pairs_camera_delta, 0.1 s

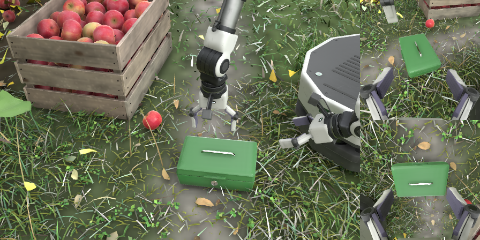R 97 20 1211, 6 76 64, -98 -8 19, 96. L 303 36 1200, -71 14 69, 52 -55 65, 96. Camera 1044, -5 -78 -62

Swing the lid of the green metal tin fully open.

R: position x=-3 y=+11 z=-7 rotation rx=-0.4 ry=-0.2 rz=+0.5 | L: position x=+0 y=+0 z=+0 rotation rx=+0.0 ry=+0.0 rz=+0.1
